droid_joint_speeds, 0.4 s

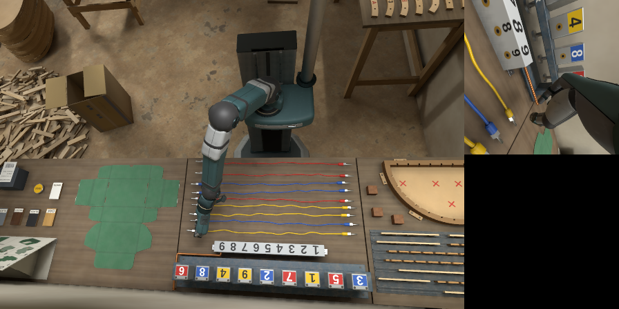R joints 29 46 108 -26 -45, 597 -315 97, 11 -55 -83, 99 9 7, 14, tips 15 26 124, 15 67 125, 6 44 74. Torso joints 700. Base. Camera 755 30 1388, -37 -14 -92, -5 99 -14

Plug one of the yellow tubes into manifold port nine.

[0.06, 0.27, -0.14, -0.14, -0.04, 0.86, 0.000, 0.000, 0.000, 0.000, 0.000, 0.000, 0.000, 0.000, 0.000, 0.000, 0.000, 0.000, 0.000]
